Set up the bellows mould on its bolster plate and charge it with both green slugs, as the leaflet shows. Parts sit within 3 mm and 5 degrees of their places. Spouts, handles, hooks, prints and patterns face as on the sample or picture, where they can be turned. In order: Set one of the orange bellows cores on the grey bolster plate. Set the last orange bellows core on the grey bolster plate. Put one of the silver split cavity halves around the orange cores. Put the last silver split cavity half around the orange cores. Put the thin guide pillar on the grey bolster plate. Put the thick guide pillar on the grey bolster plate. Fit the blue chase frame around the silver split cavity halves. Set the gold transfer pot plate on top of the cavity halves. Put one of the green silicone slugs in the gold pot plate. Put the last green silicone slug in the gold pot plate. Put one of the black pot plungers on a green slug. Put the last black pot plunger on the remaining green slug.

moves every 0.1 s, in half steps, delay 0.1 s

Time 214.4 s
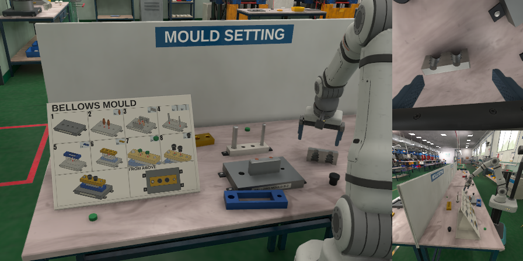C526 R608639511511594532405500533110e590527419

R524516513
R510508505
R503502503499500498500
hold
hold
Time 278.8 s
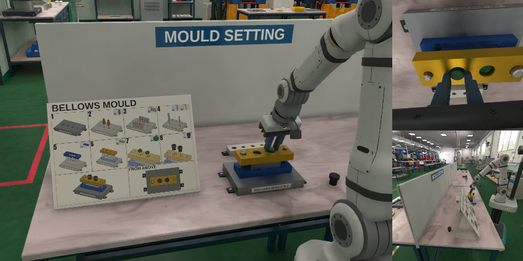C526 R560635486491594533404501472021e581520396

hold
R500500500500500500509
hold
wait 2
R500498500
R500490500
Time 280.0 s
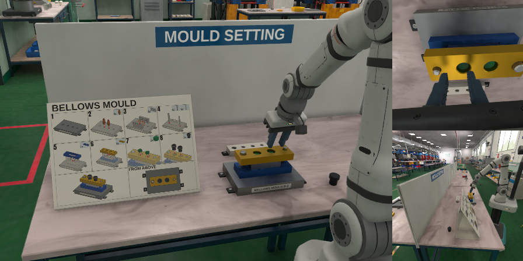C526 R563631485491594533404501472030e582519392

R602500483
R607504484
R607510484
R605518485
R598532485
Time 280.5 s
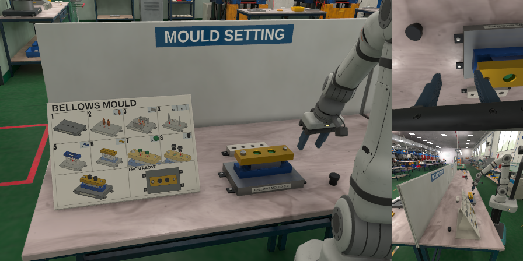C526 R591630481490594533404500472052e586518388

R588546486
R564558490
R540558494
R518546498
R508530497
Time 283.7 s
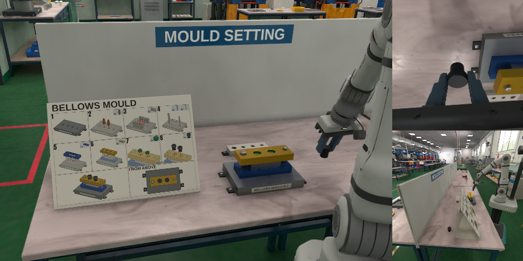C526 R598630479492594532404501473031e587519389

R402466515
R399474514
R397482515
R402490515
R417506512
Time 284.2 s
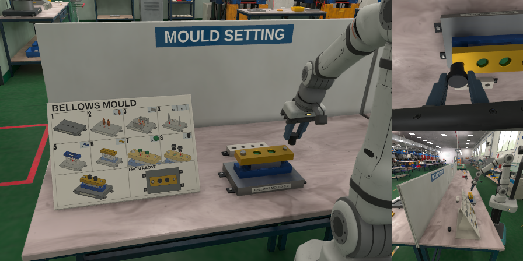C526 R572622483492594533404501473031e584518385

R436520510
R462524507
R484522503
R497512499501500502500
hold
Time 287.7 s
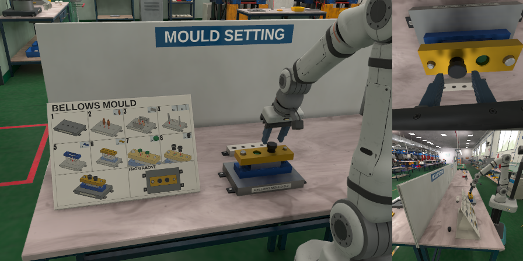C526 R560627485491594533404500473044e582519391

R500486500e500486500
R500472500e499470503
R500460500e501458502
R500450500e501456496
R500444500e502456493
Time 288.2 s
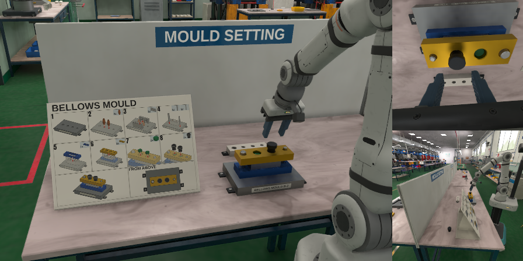C526 R560621485491594533404500473044e582514391

R500450500e501456497
R500458500e501456502
R500458500e501456502
R500458500e501456502
R500458500e501456502
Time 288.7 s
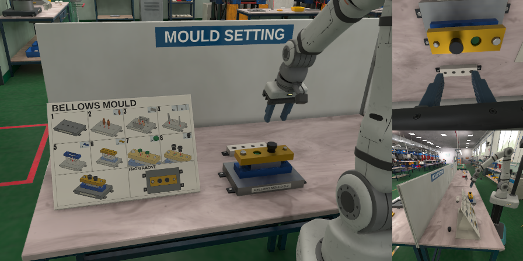C526 R560608485491594533404500473044e582502390

R500458500e500456500
R500456500e500456500
R500460500e499456503
R500472500e499460509
R500488500
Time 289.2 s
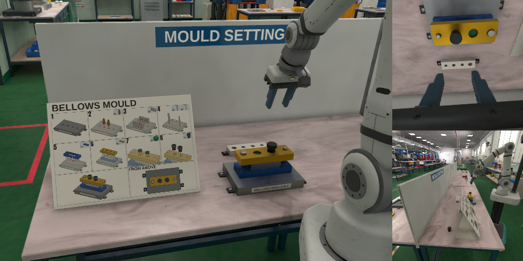C526 R560597485491594533404500473044e582490390

hold
hold
R500496500
hold
hold
B505500500
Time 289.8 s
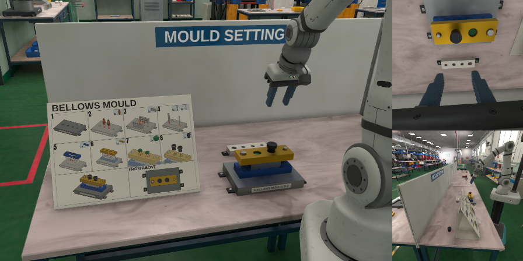C526 R560596485491594533404500473044e582488391

B513500500
B524500501
B533500501
B541500501
B546500501
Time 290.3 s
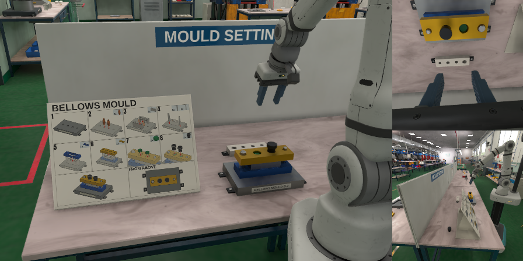C526 R551596487491594533404500473044e573488393

B550500502
B551500502
B550500502
B547500502
B541500503
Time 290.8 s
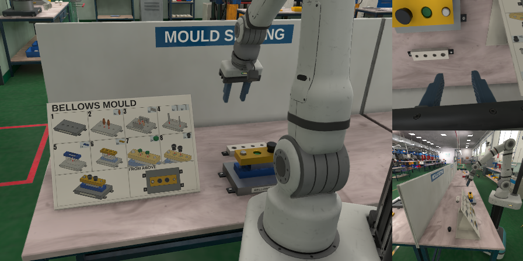C526 R526596493491594533404500473044e548488399

B533500503
B523501502
B512501501
hold
hold
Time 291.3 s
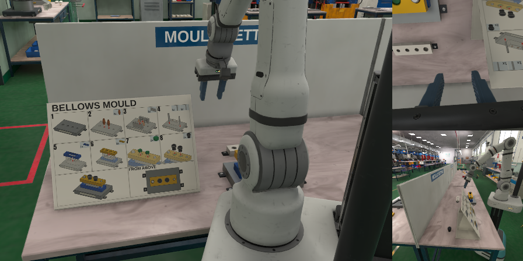C526 R511596496491594533404501472044e534488402

hold
hold
hold
R500498500500500500508 B500500500
R500490500
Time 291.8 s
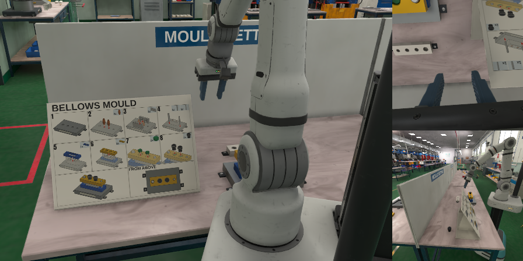C526 R511596496491594533404500472044e533488402

R498476501
R494454500498502501500
R481436500496506499500
R453430504493510498500
R425438505490516497500
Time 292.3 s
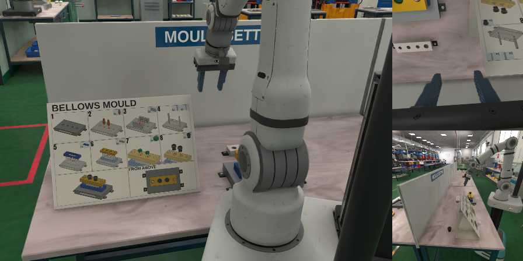C526 R510587496492594532403500474052e534487398

R403462507486522496500
R393488508482524498500
R389510509481526500500
R388522507481526500500
R390528507484526502500
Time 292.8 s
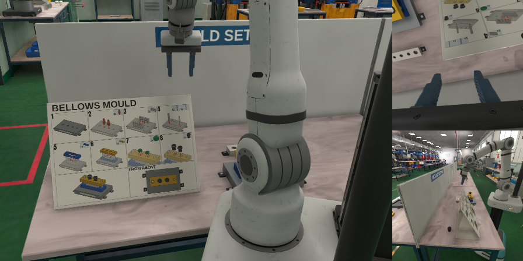C526 R485579498499598520400501493052e526489409

R390532507484526502500
R390532507482526502500
R387532505482526504500
R387532505483526506500
R390532507483526506500
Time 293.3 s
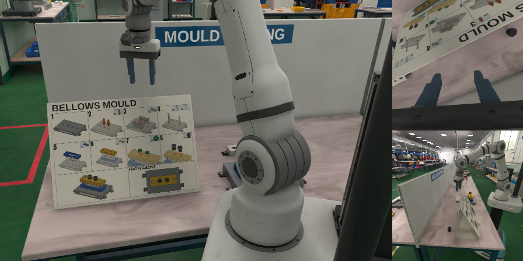C526 R456587500502600504401501517052e508498427

R391536509483526506500
R393542508483526506500
R396552507484526508500
R404562504484526510500
R415576504484526510500
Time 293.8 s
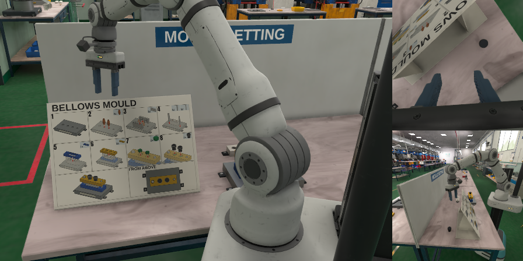C526 R428598502497599489408501540052e489514441

R425586505484526510500
R438596505487526511500
R451604505488526513500
R465608504489524512500
R476608504491520510500
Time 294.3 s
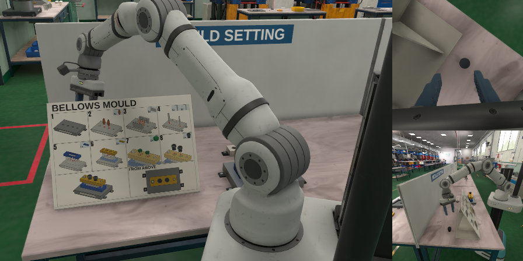C526 R409621502485596478420501560052e478533451

R486596503494514506500
R492580501496508506500
R498554501499504503500
R500534500
R500514500
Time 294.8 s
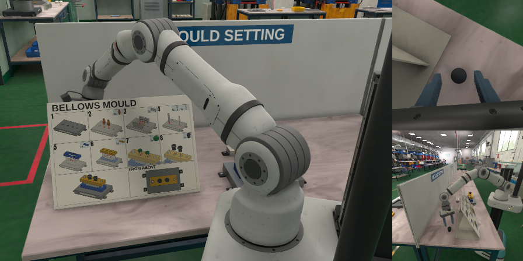C526 R405643503477594475428501569052e474545457

hold
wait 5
R502500499
hold
hold
hold
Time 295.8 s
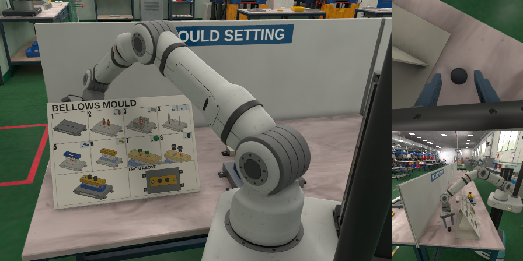C526 R405646503477594475428501569052e474546457

R501508502
R499520503
R498536501
R500542500
R500534500
R500522500500502500469
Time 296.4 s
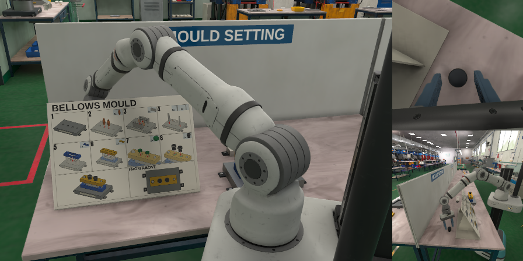C526 R405651503477594475428501569052e472550458

R500510500
hold
R500502500
hold
hold
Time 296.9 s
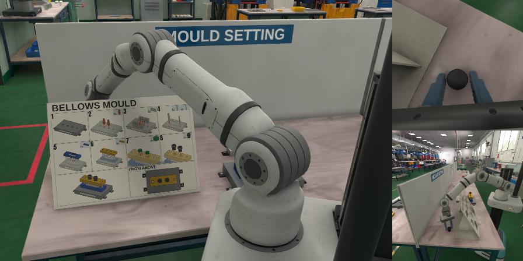C526 R405656503477594475428501570033e472552459

hold
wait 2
R500490500
R503478501
R516460509
R536450517501502502500
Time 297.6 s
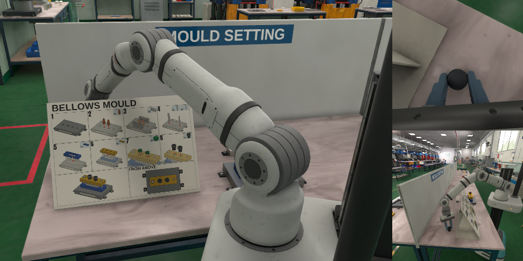C526 R405654503477594475428501570031e472551458

R560450532501506502500
R581458544500510500500
R594468550497516499500
R599478552497520499500
R601484552500522500500
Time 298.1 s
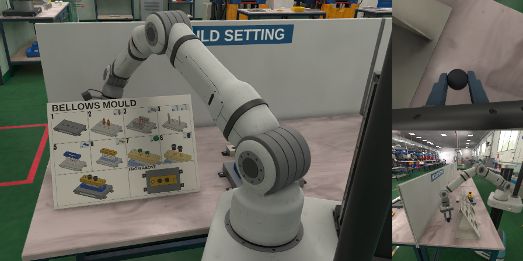C526 R421643512475594477434500575031e483540461

R599484548502522499500
R602484543500524500500
R604484538500524500500
R607484533500522500500
R608484524499522498500
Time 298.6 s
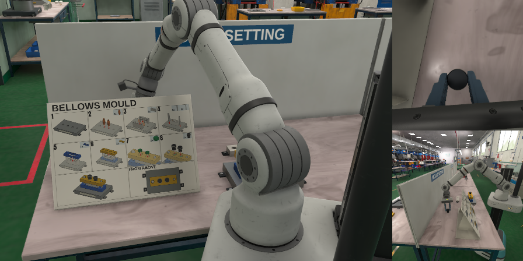C526 R448639524470594483451500587031e499531465

R610484517499524498500
R609484508500524500500
R610484500500522500500
R609482491500522500500
R608482481500522500500
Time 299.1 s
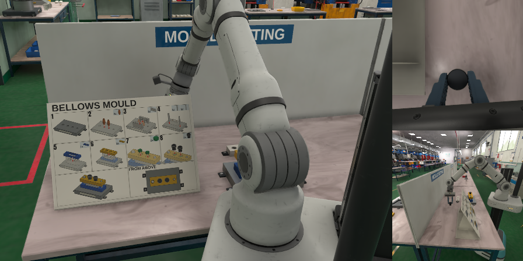C526 R477635527467594489470500595031e515522463

R607482473500524500500
R604484464499524498500
R601484456499522498500
R597484449500522500500
R595484444500522500500
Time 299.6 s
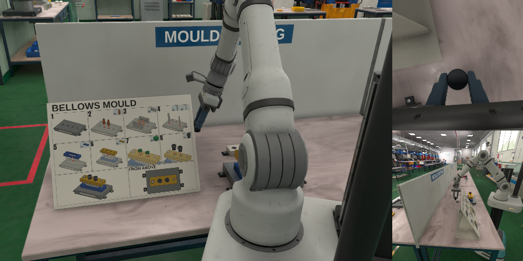C526 R504631519466594497491500600031e530511455

R590484437499522498500
R586486432497524499500
R582486427498524501500
R582486425500522500500
R579488424500518500500
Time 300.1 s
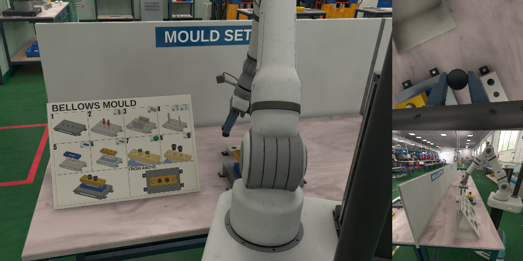C526 R528627502465594504512500599031e541501441

R574490426499514498500
R565496433497510499500
R552500444
R535506462
R521508480500500500500
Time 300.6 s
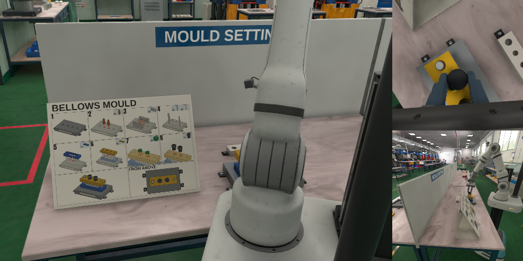C526 R545625484466594508524501597031e548495428

R508506493
hold
R500500500
hold
R500500500
R500506500499500498500
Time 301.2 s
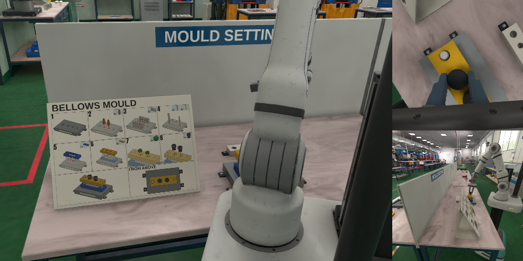C526 R548627481466594508524501597031e550495427

R497512499
R497514499501500497500
R499514498
R499512498
R500512500
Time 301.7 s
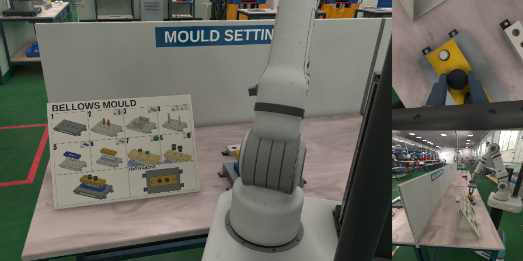C526 R548630481467594508524500597031e550496429

R500510500
R500508500
hold
hold
hold
R500500500500500500513
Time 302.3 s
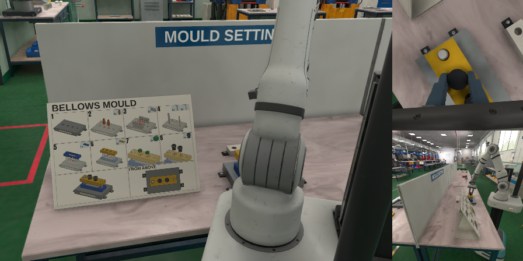C526 R548632481467594508524500597031e551497431

hold
hold
hold
R500494500
R500486500
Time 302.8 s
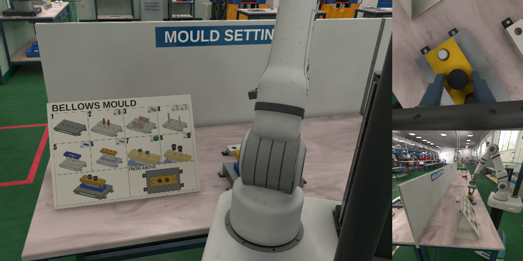C526 R548632481467594508524500597044e551497431

R500470500
R499450498
R499432485
R500418468
R499422456
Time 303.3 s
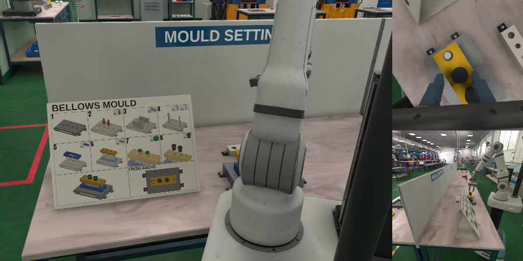C526 R548620479467594508524500597044e548493422

R500438451
R500460458
R500476468
R500486483
hold
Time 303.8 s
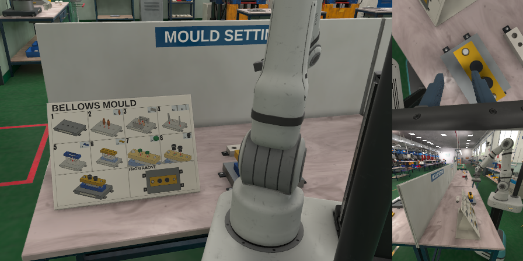C526 R548608469467594508524500597044e541488403

hold
R500500500
hold
hold
hold
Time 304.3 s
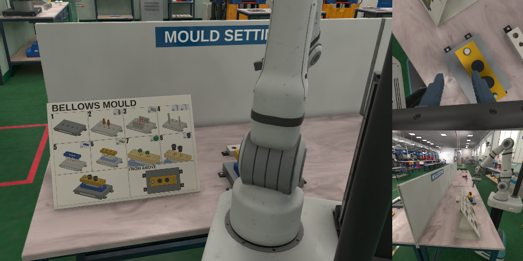C526 R548607469467594508524500597044e541488402

hold
hold
hold
hold
hold
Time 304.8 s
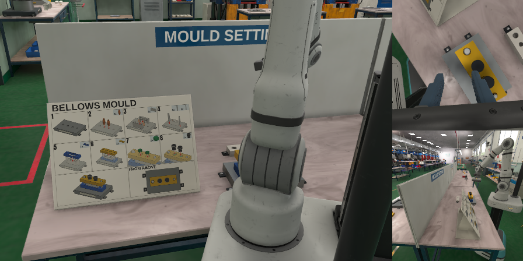C526 R548607469467594508524500597044e541488402

done
